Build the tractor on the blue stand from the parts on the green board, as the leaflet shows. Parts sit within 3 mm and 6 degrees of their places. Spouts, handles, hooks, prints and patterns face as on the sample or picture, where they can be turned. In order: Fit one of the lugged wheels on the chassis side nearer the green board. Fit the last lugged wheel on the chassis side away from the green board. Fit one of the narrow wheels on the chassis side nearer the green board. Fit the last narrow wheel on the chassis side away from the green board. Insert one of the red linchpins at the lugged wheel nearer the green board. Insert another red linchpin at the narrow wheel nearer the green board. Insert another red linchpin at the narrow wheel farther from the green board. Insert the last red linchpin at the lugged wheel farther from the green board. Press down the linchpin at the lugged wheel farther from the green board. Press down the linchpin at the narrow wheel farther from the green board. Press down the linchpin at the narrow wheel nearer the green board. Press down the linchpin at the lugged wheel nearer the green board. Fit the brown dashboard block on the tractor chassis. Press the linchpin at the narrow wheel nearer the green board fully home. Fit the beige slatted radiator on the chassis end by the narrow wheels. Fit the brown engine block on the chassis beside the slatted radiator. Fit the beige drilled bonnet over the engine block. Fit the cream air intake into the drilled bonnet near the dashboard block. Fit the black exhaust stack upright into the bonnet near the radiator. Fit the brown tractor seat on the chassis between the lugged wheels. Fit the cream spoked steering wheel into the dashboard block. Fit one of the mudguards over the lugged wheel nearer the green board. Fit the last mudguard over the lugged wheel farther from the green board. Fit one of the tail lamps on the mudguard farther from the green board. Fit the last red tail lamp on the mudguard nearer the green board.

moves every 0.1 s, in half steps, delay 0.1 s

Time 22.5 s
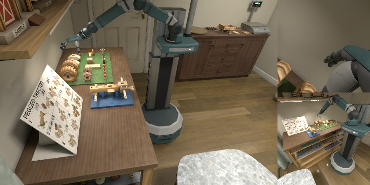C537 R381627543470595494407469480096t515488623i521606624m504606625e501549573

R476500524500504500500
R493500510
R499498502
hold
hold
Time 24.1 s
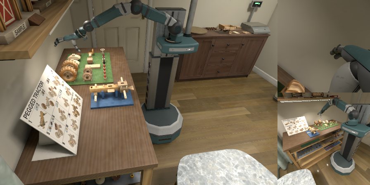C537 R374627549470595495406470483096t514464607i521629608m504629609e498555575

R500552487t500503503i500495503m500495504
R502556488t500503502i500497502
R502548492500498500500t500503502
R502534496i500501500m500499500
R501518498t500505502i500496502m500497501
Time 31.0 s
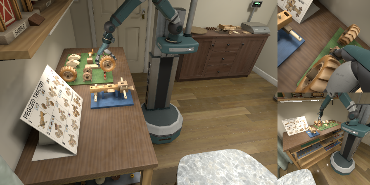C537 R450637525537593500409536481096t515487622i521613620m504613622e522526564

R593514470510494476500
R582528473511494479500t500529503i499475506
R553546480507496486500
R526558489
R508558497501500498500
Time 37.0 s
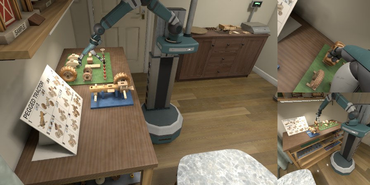C537 R420638522518598491403516483096t515473614i521621614m504621616e510539563

R403502560499500531500
R404502558501500532500
R405500556502500530500
R405502556504500531500
R405502556504500531500
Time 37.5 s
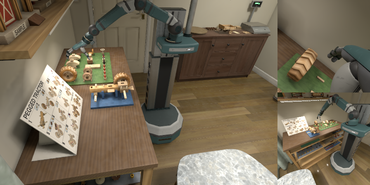C537 R394638537491599491402489483096t515473614i521621614m504621616e502548570

R418502549504500527500
R437502539502502522500
R461500522502500514500
R483500511
R498500504501500503500
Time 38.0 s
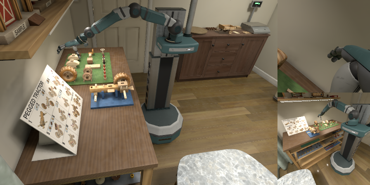C537 R374638548471595494406470483096t515473614i521621614m504621616e495561574

R502500501
hold
B504500500
B517500501
B533500502
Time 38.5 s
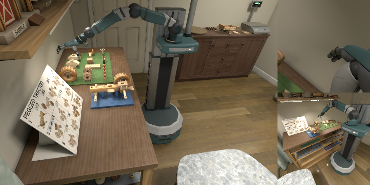C537 R374638548470595494406469483096t515473614i521621614m504621616e495561574

B546500503
B550500504
B545500504
B532500503
B515500501
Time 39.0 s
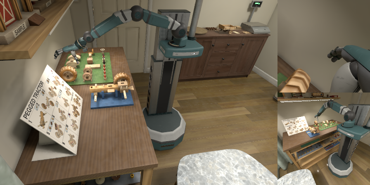C537 R379638525470595494407469482096t515473614i521621614m504621616e500561552

hold
hold
hold
hold
hold
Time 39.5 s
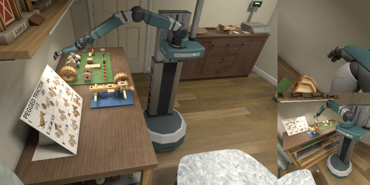C537 R379638521470595494407469482096t515473614i521621614m504621616e500561548

hold
hold
hold
R501514498
R502526496
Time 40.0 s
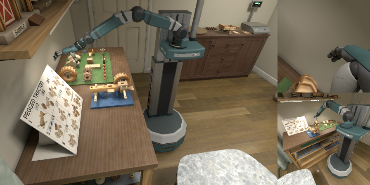C537 R379638521470595494407469482096t515473614i521621614m504621616e500561548

R502522496
hold
R502500501500500500500
hold
R500504500
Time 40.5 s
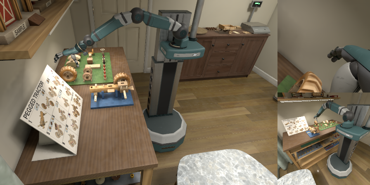C537 R380642521470595494407469482096t515473614i521621614m504621616e500563548

R500520500
R502536501
R500548500
R500550500
R500548500
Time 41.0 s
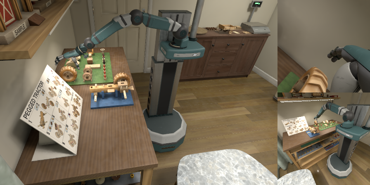C537 R380649521470595494407469482096t515473614i521621614m504621616e499567548

R502544501
R502536501
R500526500
R500514500
hold
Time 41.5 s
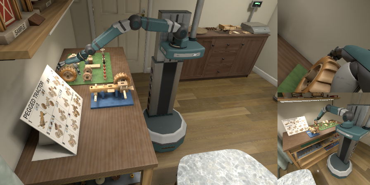C537 R380659521470595494407469482096t515473614i521621614m504621616e497574547

hold
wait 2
Rt500504503i500496503m500495504
hold
Ri500496504m500494504
Rt500503501i500495503m500494503
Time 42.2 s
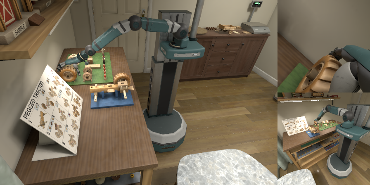C537 R380660521470595494407469482096t515476617i521617617m504617619e497574547

Rt500502501i500494504m500494503
Rt500502501i500493504m500497502
Rt500503501i500499500m500501499
Rt500503502m500501499
Rt500503502
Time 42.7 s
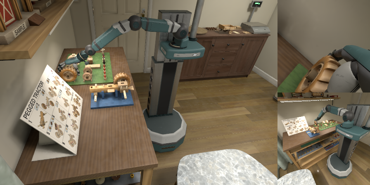C537 R380659521469595494407469482096t515480618i521613620m504614621e497574547

hold
Rt500505503i500501500
Rt500505503
Rt500504501i500499500
Rt501513503i500490504m500494502
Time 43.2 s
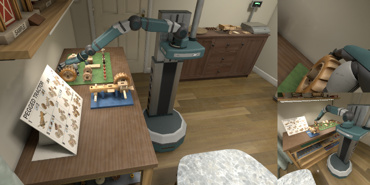C537 R380660521470595494407469482096t515484621i521615619m504615621e497574547

Rt501527504i499481505m500488502
Rt501537503i499475506m500484502
Rt501536504
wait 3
R500494500
R500482500
R500470500
R500460500
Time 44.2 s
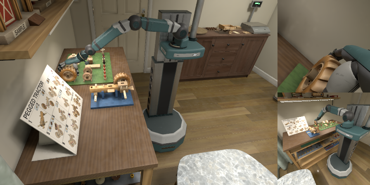C537 R380659521470595494407469482096t515486621i521612620m504613621e497573547

R500456500
R500454500
R502464501t499536503
hold
hold
